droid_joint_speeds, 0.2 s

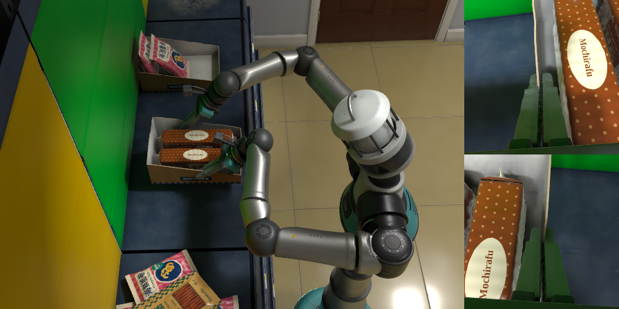R joints 94 67 -83 102 -108 72 39, 526 -310 1307, 59 -2 -81, -3 -100 0, 2. L joints 90 -3 -84 93 -138 98 89, 474 -140 1299, 74 -2 -67, -3 -100 0, 2. Torso joints 483. Camera 358 757 2643, 2 -58 -81, -100 2 -3

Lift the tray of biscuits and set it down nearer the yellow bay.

[-0.14, -0.01, -0.08, 0.16, -0.14, -0.17, 0.13, 1.00, 0.02, 0.13, -0.27, 0.24, 0.03, -0.05, 0.34, 1.00, -0.019]
